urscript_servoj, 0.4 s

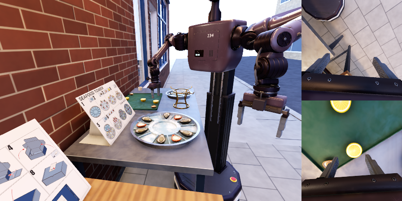R joints 77 126 -120 129 -52 -17 -16, 141 -445 80, 0 0 -100, -98 -19 0, 68. L joints -29 111 12 117 -65 8 126, 380 389 197, 0 0 -100, 0 100 0, 110. Torso joints 785. Base. Camera 974 535 482, -59 -74 -33, -77 63 -5
servoj([1.3407, 2.1932, -2.0862, 2.2429, -0.9158, -0.2990, -0.2829]) # right
rq_move(97) # right
servoj([-0.5035, 1.9387, 0.2103, 2.0379, -1.1425, 0.1476, 2.2007]) # left
rq_move(0) # left
set_torso([0.785])
set_base([0.000, 0.000, 0.0000])

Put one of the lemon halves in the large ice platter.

servoj([1.3352, 2.2065, -2.0821, 2.2389, -0.9131, -0.2950, -0.2844]) # right
servoj([-0.5017, 1.9378, 0.2094, 2.0384, -1.1433, 0.1472, 2.2004]) # left
set_base([0.000, 0.000, 0.0002])
